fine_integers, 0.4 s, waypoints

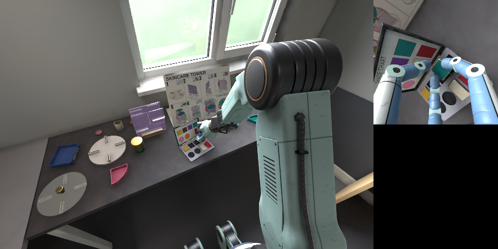R 512 -115 57, 54 11 -84, -82 -16 -55, 23, tips 0 -17 146, 18 8 146, -19 9 147. Base. Camera 54 176 669, 64 -29 -71, -41 -91 0
51166,-11462,5679,-20417,16816,-4993,2273,0,-1725,14574,1847,848,14646,-1858,871,14672,0,0,0

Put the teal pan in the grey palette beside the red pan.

51132,-12288,4464,-20307,17051,-4942,751,0,-1742,14589,1488,833,14556,-1452,890,14579,0,1,0
